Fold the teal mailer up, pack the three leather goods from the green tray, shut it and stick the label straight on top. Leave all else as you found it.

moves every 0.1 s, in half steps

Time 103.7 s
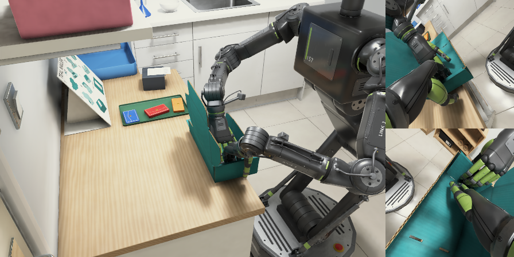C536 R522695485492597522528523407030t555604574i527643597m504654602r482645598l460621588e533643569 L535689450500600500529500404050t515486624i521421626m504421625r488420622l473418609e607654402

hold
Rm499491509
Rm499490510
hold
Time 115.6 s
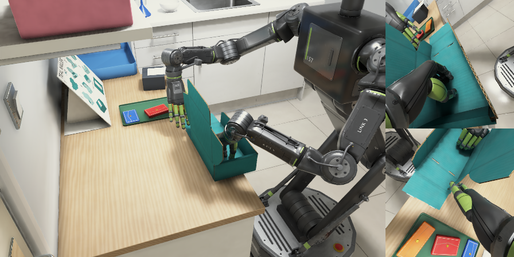C536 R483681535488591541524542413029t555604574i526643597m504653603r482645598l460621588e535641582 L525694469504599491546490412025t515472624i521432626m504432626r487434621l473431609e595657415

R568496503500516500500i501499501 Lm499500500
R566492497500516500500i502500500 Li501490502
R567490491500516498500 Li501490501
R565490489500518498500i503501499l500499500 Li501491501m501501499
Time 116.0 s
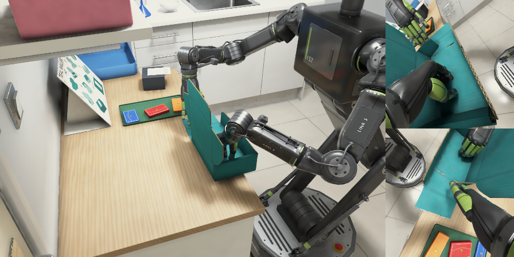C536 R498680536493591542513542410029t555604574i526642598m504653603r482645598l460621588e542646590 L525694470504599491546490412025t515472624i521432626m503433626r487434621l473431609e595657415

R562492481500522500500i502501499e512498525
R555494468500528500500i502501498l500503496e505496514
R550496456500534500500i501502498l499504495 Li501492502
R546498450500538500500i499501499m501501498
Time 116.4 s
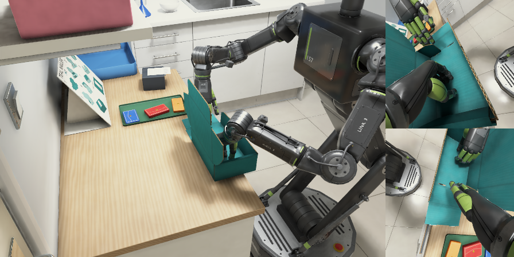C536 R511679530502591542494542410029t555604574i528644596m503652603r482645598l461620589e544647592 L525695470504599490546489412025t515472624i521432625m504433625r487434621l473431609e595657415

R539498443500542500500i499500501e496516470
R529500438500544500500i499499501m502502497e489506467 Li501493502
R521502435500542500500m501501499e487508457
R517504435500538500500
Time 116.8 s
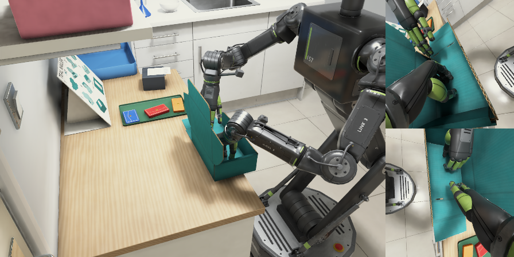C536 R518679517515591539465542416029t555604574i527643597m505652602r482644598l460620589e542650584 L525695470504599490546490412025t515472624i521432625m504433625r487434621l473431609e595657415

R515506439500532500500m500502498
R512508445500522500500m500501500 Li501494502
R506498472r500502498e491496481
R499478512500494500500m500499501e482472521 Li501494503
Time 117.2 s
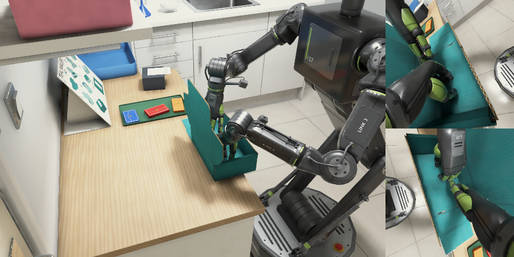C536 R521680506523590537452543424030t555604574i527643597m505654601r483644599l460620589e541652575 L525695470504599491546490412025t515472624i521432625m504433625r487434621l473431609e595657415

R492454546498478500500r499502497e475448556 Li501495502
R490436571498468500500e478434576 Li501495502
R497436590500460500500e490426594
R512454601500452500500r500500501e516436602
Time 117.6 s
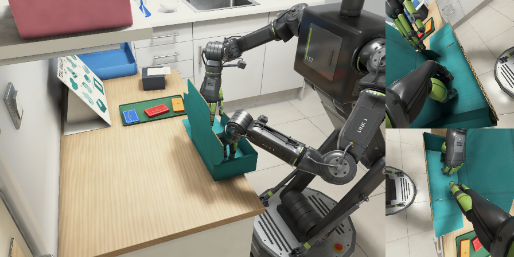C536 R520669521513591540470542414030t555604574i527643597m505653602r482645596l460620588e537639591 L525694470504599491546490412024t515472624i521433626m504433625r487434621l473431609e595657415

R526474606500448498500
R535488609500446498500
R554500601500450498500 Li501495501
R575506584500462498500
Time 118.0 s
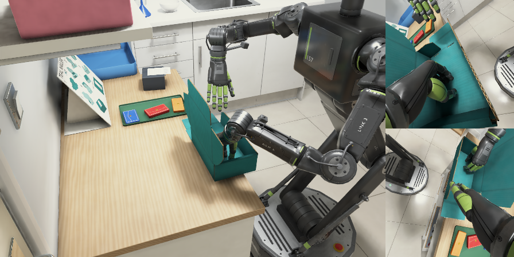C536 R525665542498591542501542409030t555604574i527643597m505653602r482645597l460620588e549628614 L525694470504599491546490412024t515472624i521434626m504433625r487434621l473431609e595657415

R585516561502474500500r500500499
R581534537502484500500
R553552514502492498500r500500499
R511562493
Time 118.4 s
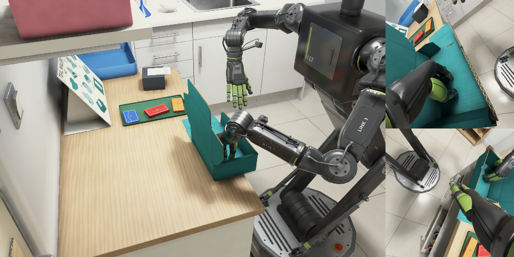C536 R543673554491590542518543411030t555604574i527643597m505653602r482645597l460621588e561620626 L525694470504599490546490412024t515472624i521433626m504433625r487434621l473431609e595657415

R475554482r500500501
R451532482
R439512481500498500500
R435500479500494500500 Li501496501
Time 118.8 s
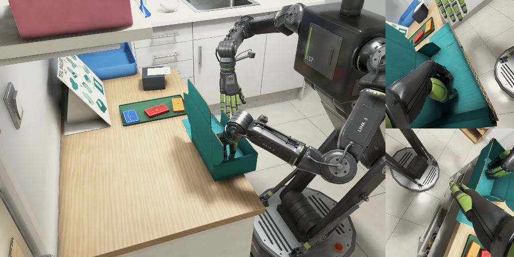C536 R534681550491591541519542411030t555604574i527643597m505653602r482645598l460621588e557628620 L525694470504599490546490412024t515472624i521433625m504433625r487434621l473431609e595657415

R438494473500492500500l500502497
R442492467500490502500r499501499
R445490461500490502500
R447490458500490500500r497501499 Li501497502
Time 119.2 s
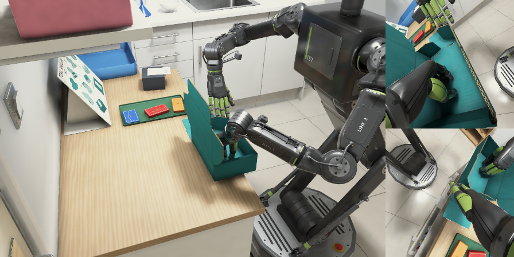C536 R520680544488590541525543413030t555604574i527643597m505653602r484645598l461621588e549634610 L525695470504599490546490412024t515472624i521433625m504433625r487434621l473431609e595657415

R456490452500488500500r497501498
R468492443500486502500
R484496451500488502500r499502497
R496498476500494500500r501502498
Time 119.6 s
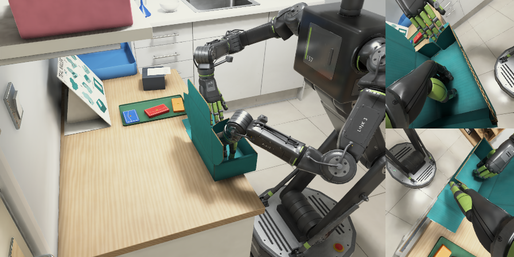C536 R513679533484590540534543416029t555604574i527643597m505652603r481644599l461621588e541637599 L525695470504599491546490412024t515472624i521434625m504433625r487434621l473431609e595657415

Rm499502498r501502497
hold
R502498498m499502497r500502497
Rr500503497
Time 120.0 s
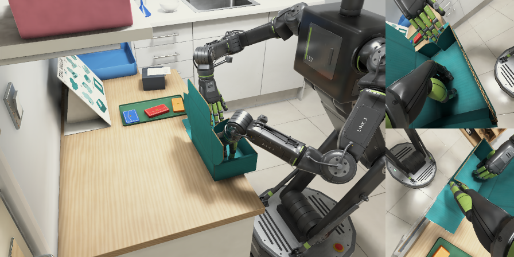C536 R513679533484590539534543416029t555604574i527643597m504653603r483643600l461621588e541637598 L525695470504599491546490412024t515472624i521434625m504433625r487434621l473431609e595657415

hold
R502498496m500502498
Rm500502498
hold
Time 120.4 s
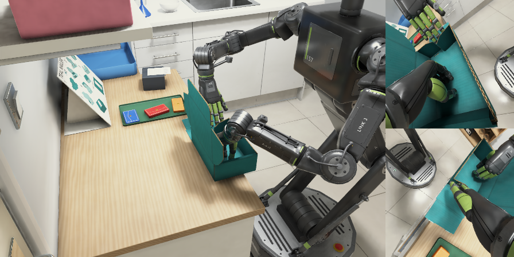C536 R513679533484590539534543416030t555604574i527643597m504653602r482646596l461621588e541637598 L525695470504599491546490412024t515472624i521434626m504433625r487434621l473431609e595657415

Rr500499500
hold
Rr500499501
Rm501502498e504510498
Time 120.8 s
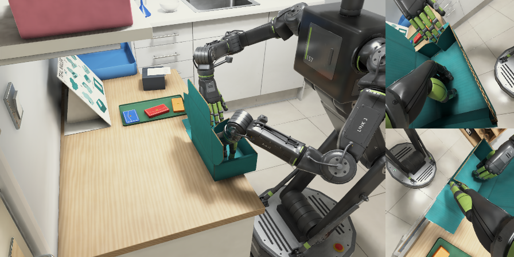C536 R513679533484590539534543416030t555604574i527643597m504653602r483645597l461621588e541637598 L525695470504599491546490412024t515472624i521434626m504433625r487434621l473431609e595657415

Re509522493
R502498496e509526489
R500502478500496500500e498522474
R494506451500488500500
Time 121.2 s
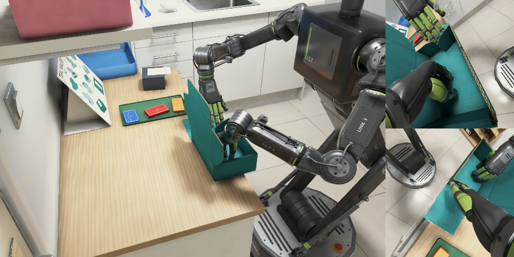C536 R513679532484591539534542416030t555604574i527643597m505654601r483645598l461621588e542642595 L525695470504599491546490412024t515472624i521434625m504433625r487434621l473431609e595657415

R501508438500486500500 Li501496501
R519508439500486500500m500499501
R535506459500490500500i500502498
R542500479500494502500l500499500
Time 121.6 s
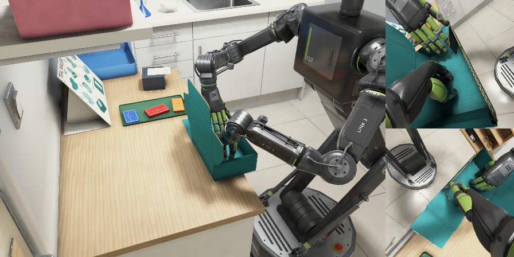C536 R515681520480591537543542420030t555604574i526643598m505654601r483645598l461621588e539645585 L525695470504599491546490412024t515472624i521433625m504433625r487434621l473431609e595657415

R530486500498500500500i501502498
R504466520496506498500l499503497
R488444543494512498500i503502498e505486533
R483428561490520495500i502500499e512480549
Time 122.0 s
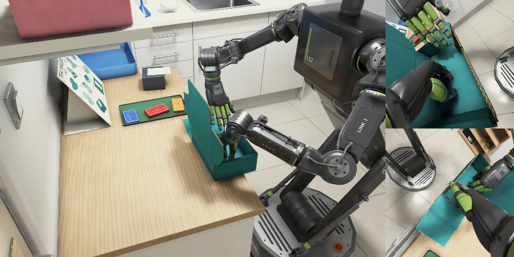C536 R518674524482592536540540417031t555604574i527645595m505654601r483645598l460621588e540644590 L525695470504599491546490412024t515472624i521433625m504433625r487434621l473431609e595657415

R502456576482528495500i501500500l500499500
R527504586474538496500i500499501l500499500 Li500497502
R542532580472536496500
R539536561476530496500l499504495
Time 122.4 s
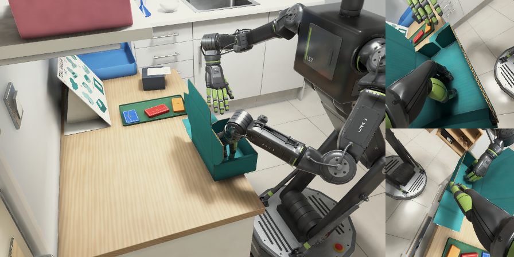C536 R522672541493597522519523404030t555604574i527644597m505654601r483645598l461619590e556639613 L525695470504599491546490412024t515472624i521434625m504433625r487434621l473431609e595657415

R536536549480526496500
R533534543482522497500 Li501496502
R527530534486518499500l500502497e564446553
R524530528488516499500l500499500e553452540
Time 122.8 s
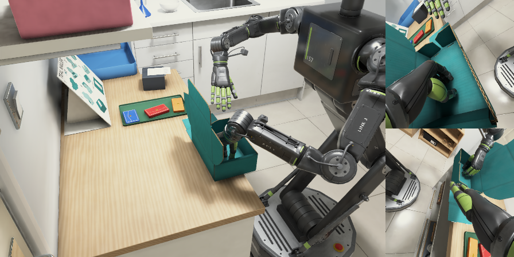C536 R529680550498600509502509400030t555604574i527644597m505654601r483645598l460621588e572628629 L525694470504599491546490412024t515472624i520434626m504433625r487434621l473431609e595657415

R524530524486516499500e550462530 Li502496501
R526530522486516499500l499503496e561494519
R534542521482520501500l499504495e594540506
R551572518474528504500e637572489
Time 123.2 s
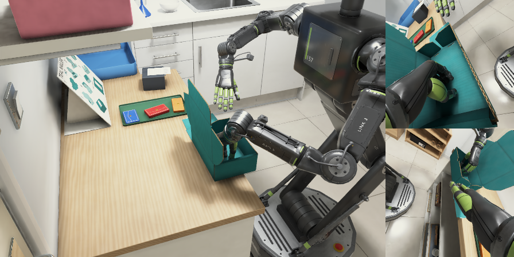C536 R535687555498600496488496401030t555604574i527644597m505654601r483645598l460620589e587628633 L525694470504599491546490412024t515472624i521434626m504433625r487434621l473431609e595657415

R561590515472534504500
R557588509473532506500 Li501496501
R542576501477524506500
R520560496486514505500 Li501497501
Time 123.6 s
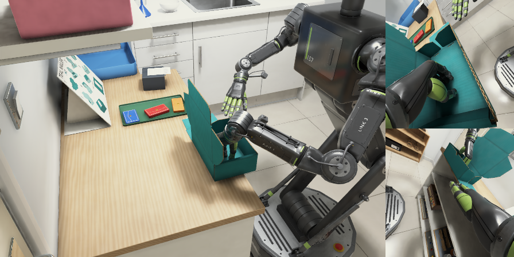C536 R545703557492597478468477408030t555604574i527644597m505654601r483645598l460620589e617641626 L525694470504599490546490412024t515472624i521433625m504433625r487434621l473431609e595657415

R503550492490506503500
R497548492492504501500
R487538487494502502500
R472518480498502502500 Li501498501
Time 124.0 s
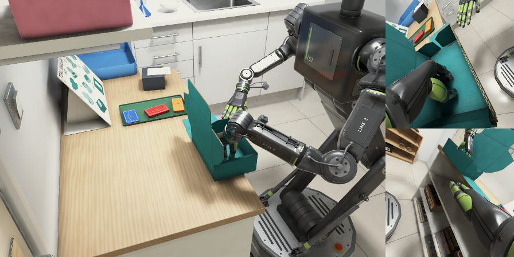C536 R545716555488595470463468413030t555604574i527644597m505654601r483645598l460620589e619649619 L525695470504599490546490412024t515472624i521433625m504433625r487434621l473431609e595657415

R462504477
R458498477
R460488479
R469474483
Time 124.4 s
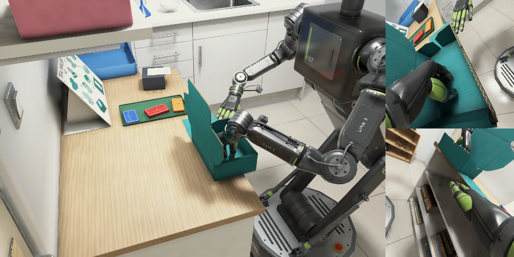C536 R537716551487595470463468413030t555604574i527644597m505654601r483645598l460620588e612653618 L525695470504599490546490412024t515472624i521433625m504433625r487434621l473431609e595657415

R477460490502494500500
R476448498506480498500
R468440497508466497500m499500500r500501499
R458440493510454497500
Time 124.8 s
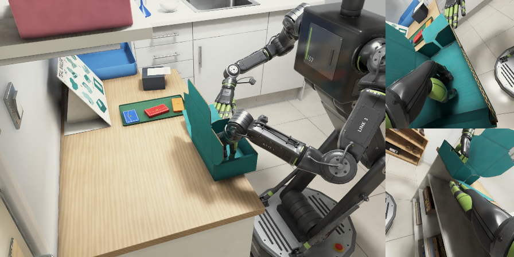C536 R531706550493596473476472407029t555604574i527644597m505652604r483645598l460621588e600649622 L525695470504599490546490412024t515472624i521433625m504433625r487434621l473431609e595657415

R451444486512446499500m499502497 Li501498502
R450448478512444499500m499503497
R459450465512450499500m499504496
R472450450514464501500m499505495
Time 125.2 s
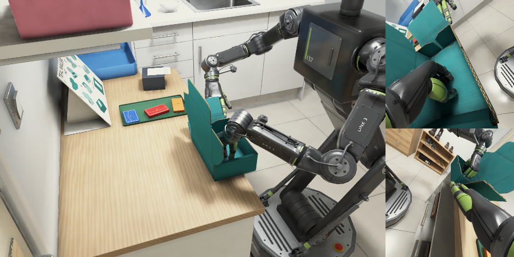C536 R523696547502598480511480403029t555604574i527644597m504651605r483645597l460621588e575647619 L525695470504599490546490412024t515472624i521434625m504433625r487434621l473431609e595657415

R486456445514478503500i499500500m499503496l500502497
R500466446512490503500m499504495
R499478464m500504495
R487488489496500500500m498506493 Li501493502
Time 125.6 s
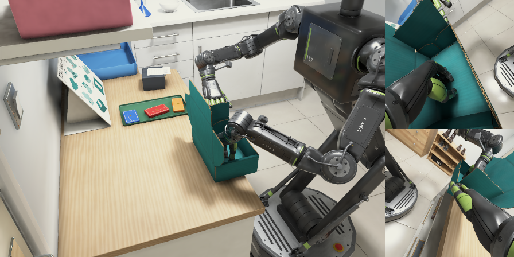C536 R520688537503600491526491404027t555604574i527644597m507648608r483645597l461621588e564648612 L525695470505599490546489412020t515472624i521439625m504435625r487434621l473431609e595657415

R467490511486498497500m497507492 Li501490502
R449488530480496494500m497507492 Li501489502m500498501
R447488536480498494500m499505494 Li501488502
R460490529484498497500m499503496 Li501487503
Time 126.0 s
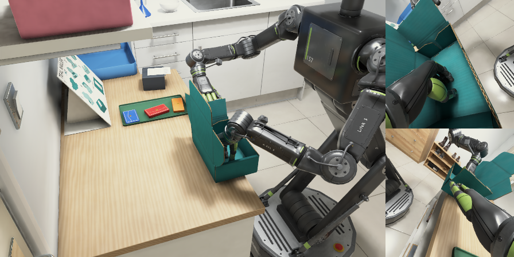C536 R512686541506598481528480406031t555604574i527644597m504655600r483645597l461621588e561648610 L525695469505599490546489412021t515472624i521439624m504434624r487434621l473431609e595657415

R475492516490498497500m500502496 Li501486503m500498502
R490496505m500501498 Li501485503
Rm501500500 Li501484504
Rm501498502 Li500483504m499498503
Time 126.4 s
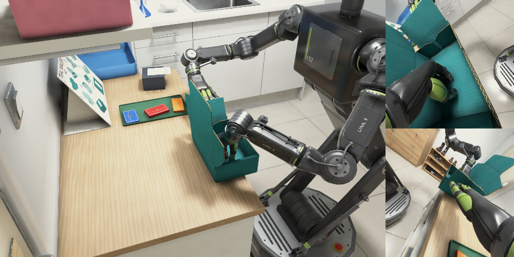C536 R507685544508596475529474408032t555604574i527644597m503657597r483645597l461621588e559648609 L525695469504599489546489412021t515472624i521438624m504434624r487434621l473431609e595657415

Rm501498503 Li500482504m499498503
Rm501500500
Rm500500501 Li501481503m500498502
R500500502m500499501 Li501480503
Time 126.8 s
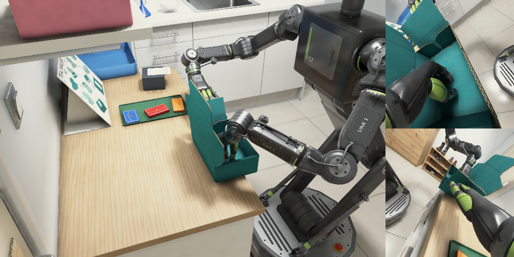C536 R508685544508597475528474408031t555604574i527644597m504655599r483645597l461621588e560648609 L526695469504599489546489412021t515472624i520438625m504434625r487434621l473431609e595657415

R498500502m500498502 Li502479502
Rm500498502 Li502478502m500498502
R500500498 Li502477502
Rm500499501 Li501478503
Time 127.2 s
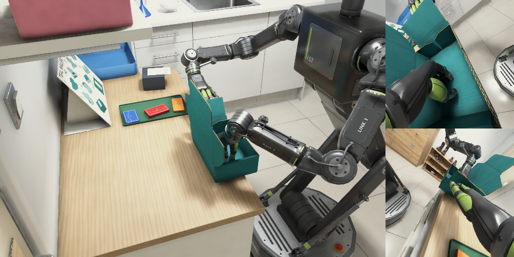C536 R507685545508597475528474408030t555604574i527644597m504653602r483645597l461621588e560648609 L526695469504599489546489412023t515472624i521436624m504434625r487434621l473431609e595657415

hold
Rl500500499 Li501478503m500498503
Rt509494503i499496505m500499501r500499501
Rt522470519i497485515m500490509r501495505 Li501478502
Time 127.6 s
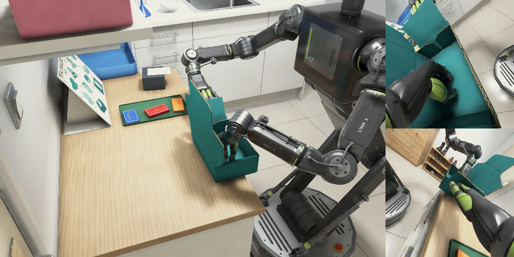C536 R507685545508597475528474408029t556604574i527644597m504652603r483645597l461620589e560648609 L526695469504599489546489412023t515472624i521435625m504433625r487434621l473431609e595657414

Rt516441537i496477520m500477517r502485513l502499501 Li501478502
Rt483418544i496470520m500465517r504472520l506493507
Rt445416531m500469512l509489509
Rt446443512i499486506m500480505r502484508l507493506
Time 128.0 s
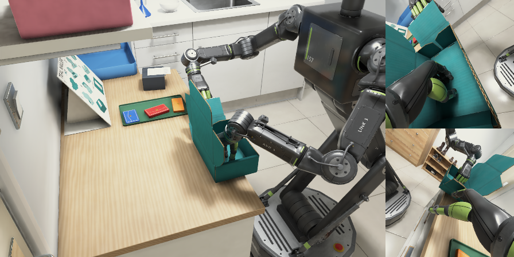C536 R507685545508597475528474408081t551518624i522611622m504616623r486619617l467611597e560648609 L526694469504599490546489412024t515472624i521433625m504434626r487434621l473431609e595657414

Rt469471499m500491502r501488504l504495504 Lm501497501
Rt489488497l502496503
R498498496t494504500i500497501m500494500r500490502l502494504 Li500480502
R494496479486500497500t495515501i500490500m500487500r500486501l502490506
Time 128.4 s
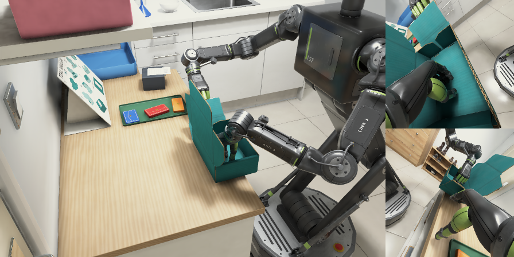C536 R507685545508597475528474408096t518490624i521601626m504605625r487606621l472604602e560648609 L526694469504599490546489412024t515472624i521432625m505433626r487434621l473431609e595657414

R489494463471498492500r500488500 Li500481502
R488490453463496487500t499510500i500492499m500488500r500489500l500492504 Lm500498501
R492488449461496487500t500510500i500491500m500488500r500489500l500493503
R502486450467498489500t500511500i500489500m500488500r500488500l500488502 Li501482502
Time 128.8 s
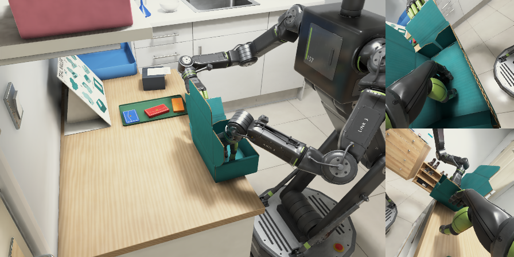C536 R506683535516586451527449419066t515507625i521588626m505588625r487589622l472593608e557654600 L526694469505599490546489412024t515472624i521433625m505433626r487434621l473431609e595657414

R510484451473500492500t500511500i500490500m499488500r500488500l500490501 Lm499498500
R516484451479500492500t500508500i500490500m499495500r500490500l500489500
R516484451484500495500t500501500i500495500m500495500r500495500l500495500
R516484449490500497500t500502500i500497500m500497500r500497500l500496500 Li501483502
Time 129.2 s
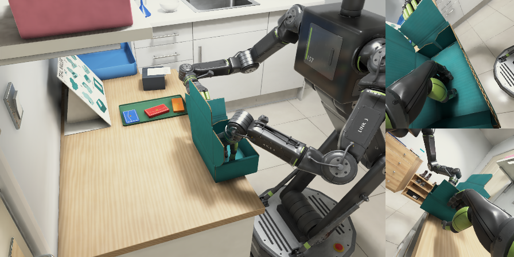C536 R509679524521575438524434429044t515518625i521575626m504577625r487576622l472579609e558659594 L526694469505599490546489412025t515472624i521433625m504433626r487434621l473431609e595657414

R516484449t500505499i500496499m500497499
R516486453502500500500t501513497i500492498m500496499
R513488459506500500500t500500499i500501500m500501500
R511492461512500503500t500496501i500503501 Li501484503m500499500
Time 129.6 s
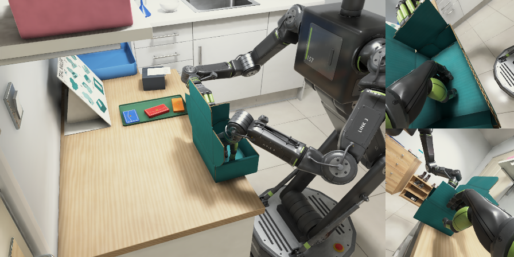C536 R512676514521575438524434428031t515525623i521570625m504571624r487575622l472577609e559661591 L526695469505599490546489412025t515472624i521433625m504433625r487434621l473431609e595657414

R511498461517500507500m500504501e490492501 Lm500500501
R511506461525500510500 Lm500501500
R511514461531500511500i500507501m500504501
R511522465539500513500i500509501m500503501
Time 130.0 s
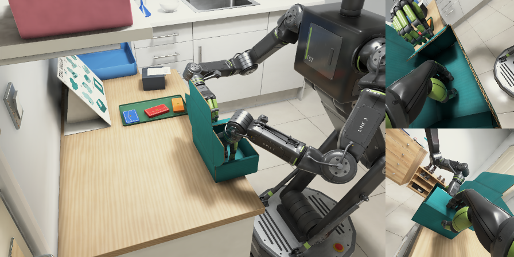C536 R515677507516586452528450418039t515519625i521570625m504575625r487575622l472577609e555659591 L526694470505599490546489412024t515472624i521434626m504433626r487434621l473431609e595657415

R508528473549500516500i500508501m500500501
R503530482553502516500i500503500m500499500
R501532490553502518500i500498500 Li501483501
R500532494541500515500m500499500
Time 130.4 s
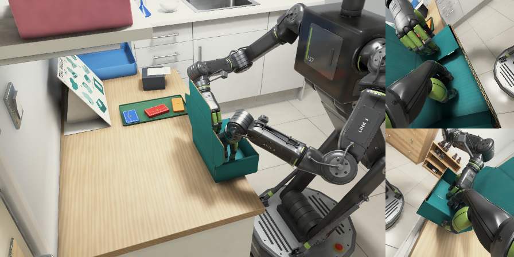C536 R516684503504599488532487406042t515519625i521577626m504575625r487575622l472577609e548654587 L526694469505599490546489412024t515472624i521433626m504433626r487434621l473431609e595657415

R500530498525500508500
R500520502514500503500i500499500m500498500
hold
Ri500498500 Li501485502
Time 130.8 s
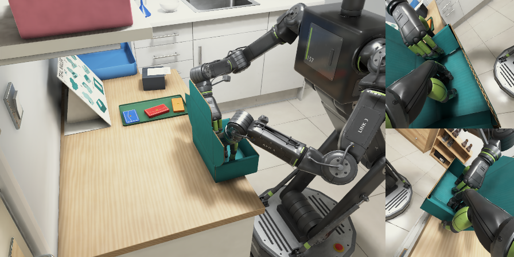C536 R516688504500600500532500405041t515519625i521575626m504575625r487575622l472577609e546653585 L526695469505599490546489412024t515472624i521433625m504433625r487434621l473431609e595657415

hold
Rt500506500m500499500r500495500l500495500
R500502504 Li500485502
R499502508t500506500m501500500r500494500l500495500 Li500486502
